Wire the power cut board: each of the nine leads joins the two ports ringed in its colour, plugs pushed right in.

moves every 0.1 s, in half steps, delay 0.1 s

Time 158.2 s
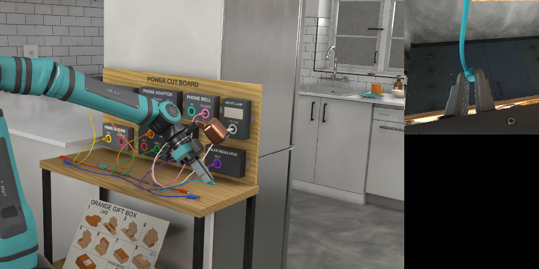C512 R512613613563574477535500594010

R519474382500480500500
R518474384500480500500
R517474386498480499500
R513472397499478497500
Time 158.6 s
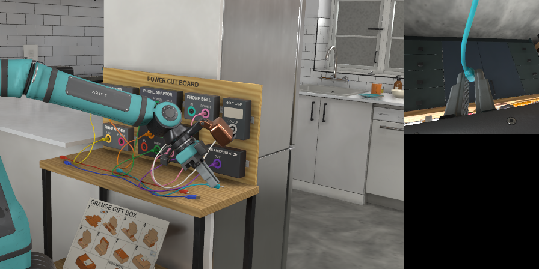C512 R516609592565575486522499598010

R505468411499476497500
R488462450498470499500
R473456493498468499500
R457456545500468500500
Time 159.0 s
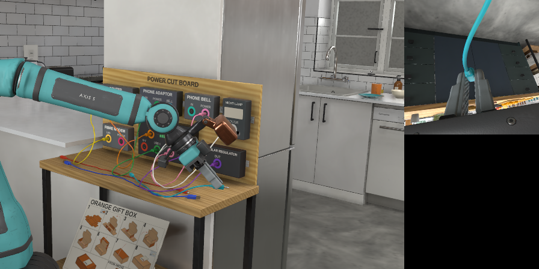C512 R517604579567574495508499600010

R451460581500472500500
R446466603500476500500
R448470610502480501500
R447472612502480501500
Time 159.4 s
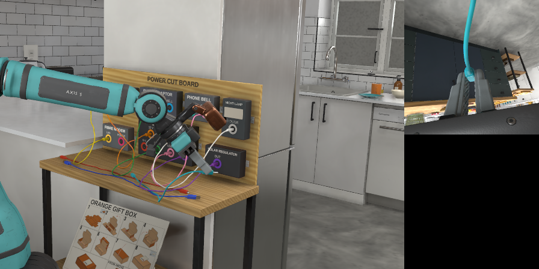C512 R507597593567574507488501599010

R449472613502480501500
R447472612502480501500
R447472612502480501500
R446474614502480501500
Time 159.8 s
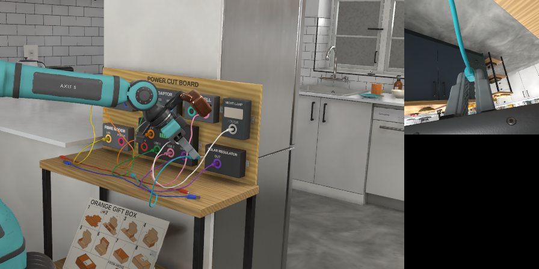C512 R498592614566574515477500597010

R448472615502480501500
R450472616502480501500
R452474614502480501500
R458476617502478501500
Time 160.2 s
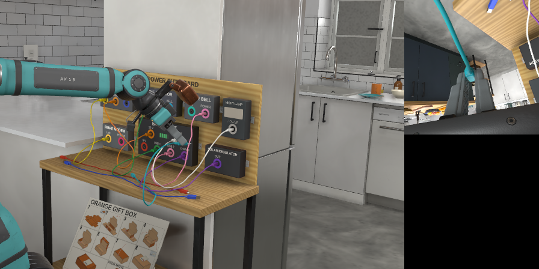C512 R489587634563574523465501594010

R461476620502478501500
R468478623502476501500
R474482626503476499500
R483484625503476499500
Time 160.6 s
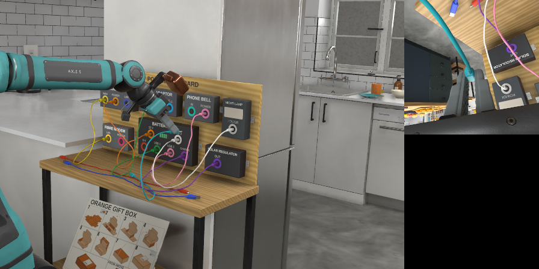C512 R482583656559574532452500588010

R488486627503474499500
R494488628503474499500
R499488627503474497500
R506490626503474497500
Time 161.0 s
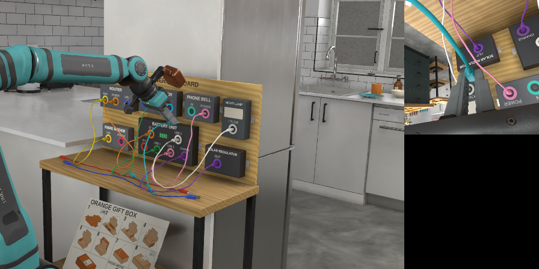C512 R480580679554573542439500579010

R513492625503474497500
R516494622503474497500
R518496614503476497500
R514496592503480497500
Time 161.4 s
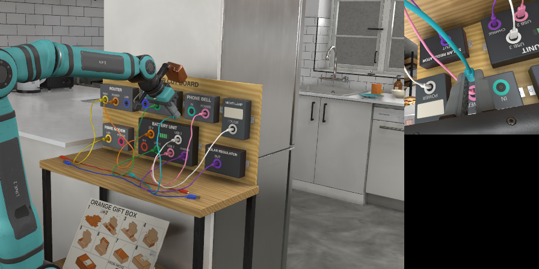C512 R483579702548572551427501568010

R510498565503486499500
R503496534503492499500
hold
R499496502
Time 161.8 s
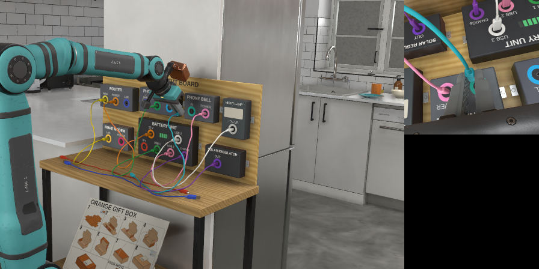C512 R485579713544571556421501562010

hold
hold
hold
R499498497
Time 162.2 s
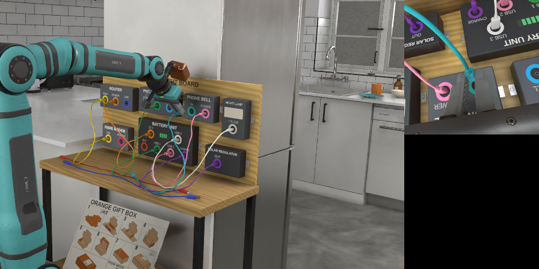C512 R485579713544570556421500562010

R502498501
R510498513
R519496527
R527496535501498503500
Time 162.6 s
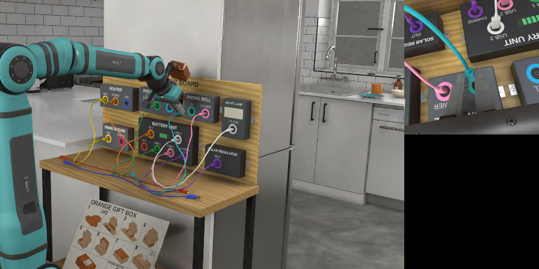C512 R486579715544570556421500562010

R527496535
R522496526
R515498521501500498500
R513496516
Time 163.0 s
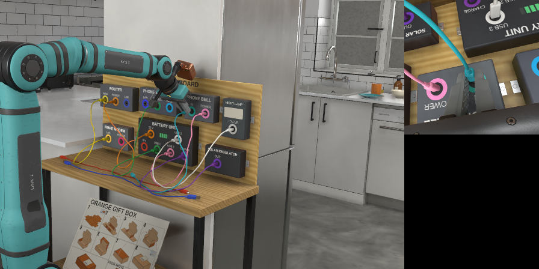C512 R491579721543571556421499561010

R515498517
R515502517
R513504516
hold
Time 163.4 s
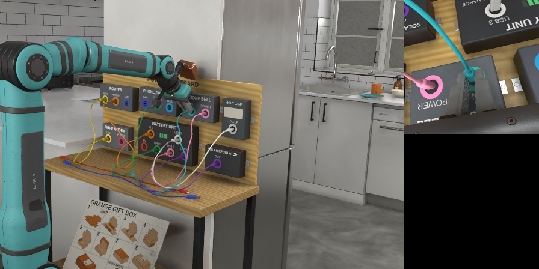C512 R493579724543571556421500561010

R509504510
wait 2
R503502503
R501498498501500498514
R499498497
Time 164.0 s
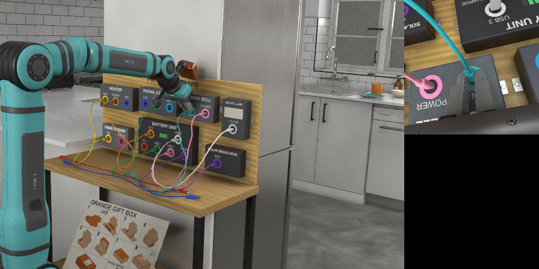C512 R493579724543571556421500561010

hold
hold
R496494494
R490488487
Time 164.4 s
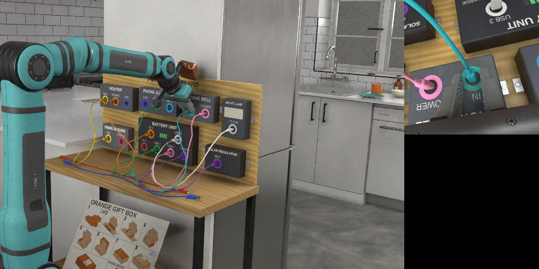C512 R493579724543571556421500561024

R481478477
R466466458500496500500
R450462442499492502500
R432476430499482502500
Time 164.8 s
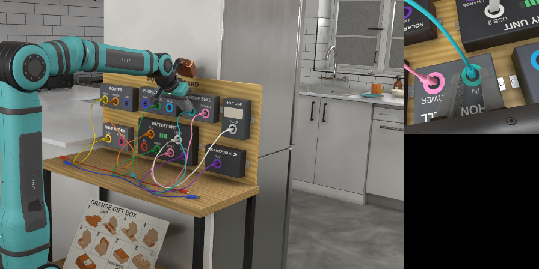C512 R489575719543571557420500560024

R419496429497472503500
R417524435497464501500
R421546445497460501500
R429566457499458502500
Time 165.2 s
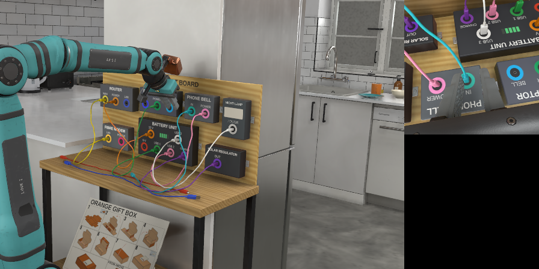C512 R474576707532572562411500545024

R434578466499458502500
R441590475499458502500
R445598481500458500500
R449602487502458501500
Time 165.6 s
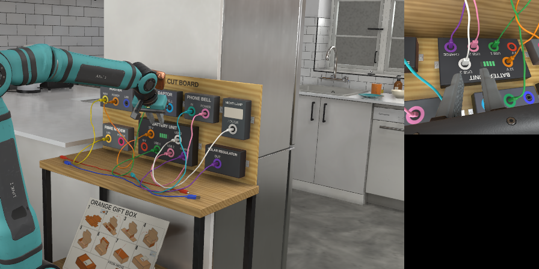C512 R463591701514572568402500520024

R450602490502458501500
R454596490502458501500
R458590491500458500500
R463582491500458500500
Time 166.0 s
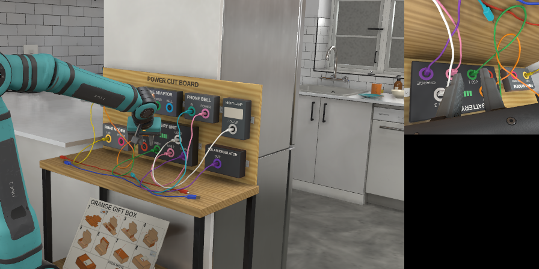C512 R454609700495571570400500493024

R466576494502460501500
R473560493502464501500
R478544495502470501500
R487524495499482502500
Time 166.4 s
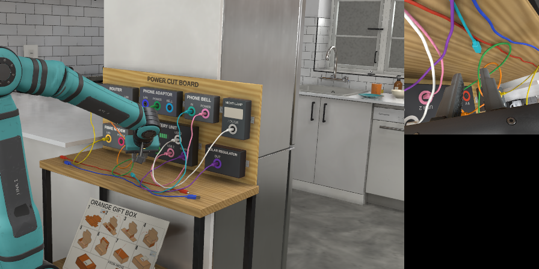C512 R448623699478570568405501469024

R494508498
hold
hold
R493504512500498500500
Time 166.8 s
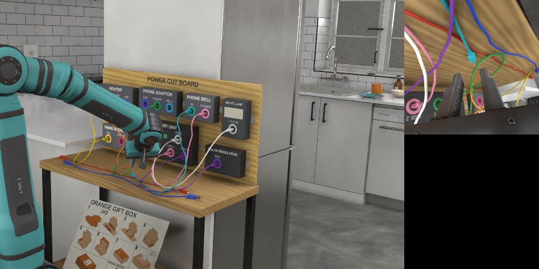C512 R447625698474570566407500464024

R487512527
R480528542499496497500
R479542545
R484548534
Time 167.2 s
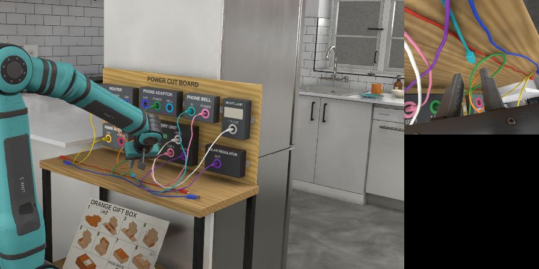C512 R445629704474571565407500462024

R492544518
R498524504
hold
hold
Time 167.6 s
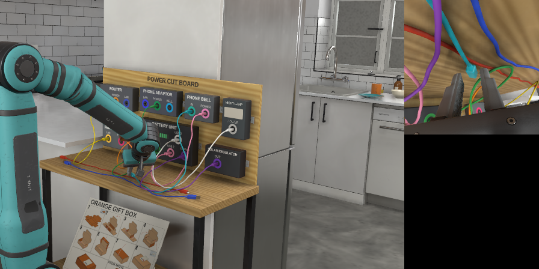C512 R443636707474571565407500462024

R499498497500498500500
R499498497500498500476
hold
hold
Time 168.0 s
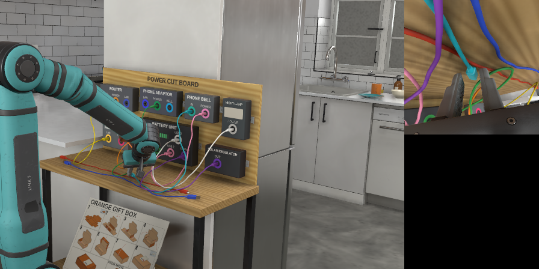C512 R443636707473571565408500461012

R498498499
R497490497500502500500
R494476489
R481458473500506500500
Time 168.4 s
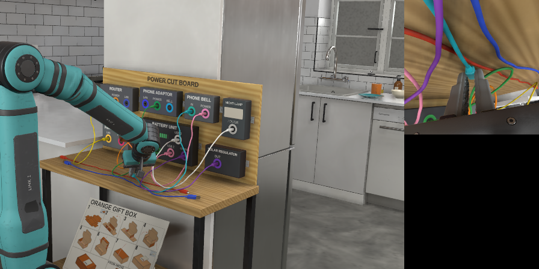C512 R443635707473571565408500462010

R463444454500510500500
R444436438500516500500
R432434428498520499500
R425436425498520499500
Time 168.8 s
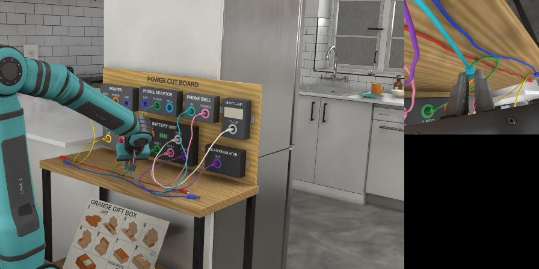C512 R436625699478571567405500469010

R423440425498520499500
R421442424498520499500
R420444421498522499500
R418444420498522499500
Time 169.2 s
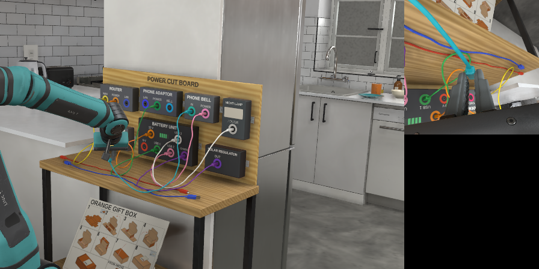C512 R422615685488572568402500482010

R418446420497522501500
R422450426497522501500
R430454434497522501500
R439454444497522501500
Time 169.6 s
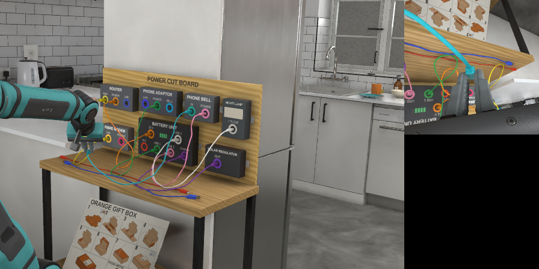C512 R407605671498573568400501496010

R453448457497526501500
R475440477497530501500
R512436514499534502500
R546442550500534500500
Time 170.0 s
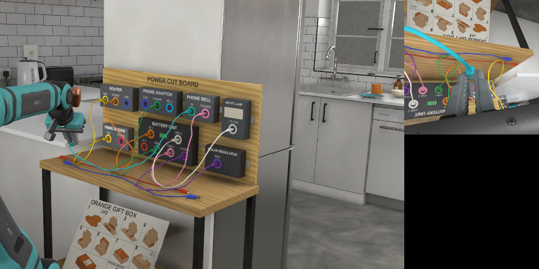C512 R400595664509574566401500513010

R572454576500530500500
R584464585500524500500
R590468585501520498500
R591470588501520498500
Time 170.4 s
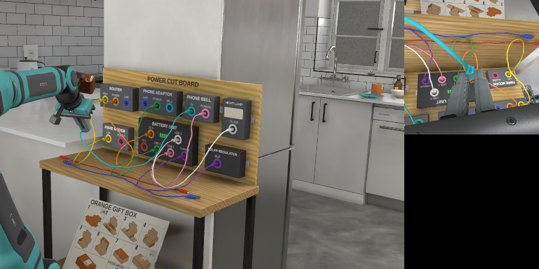C512 R413587676520575564405499531010

R591474588501520498500
R589476589501520498500
R589478589502518496500
R588480591503518497500
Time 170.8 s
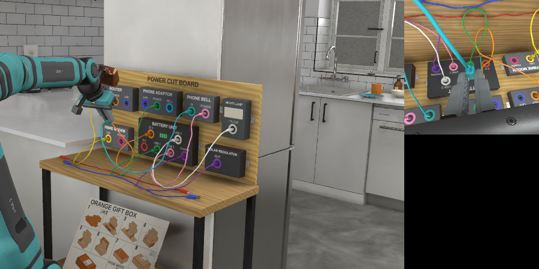C512 R429582692528574561409500542010

R585482592503518497500
R585484592503518497500
R583486593503516497500
R583488591503514497500
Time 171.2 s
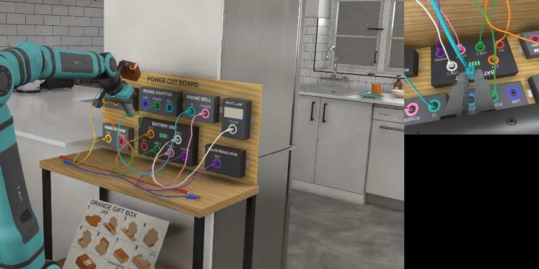C512 R445579710536573558415500552010

R578490589505514498500
R570490581506512496500
R554494564503510497500
R537494541502506496500
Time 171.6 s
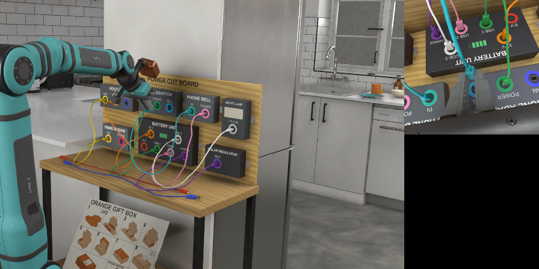C512 R459578726541571556419500559010

R518496520501504498500
hold
R500498500
hold
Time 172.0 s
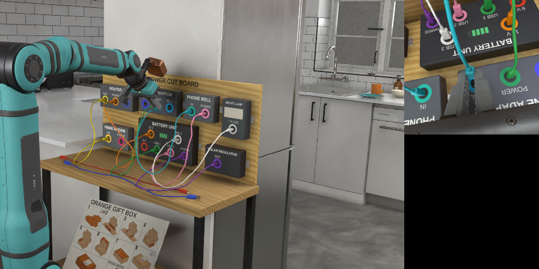C512 R463578730543571556421501561010

hold
hold
hold
hold
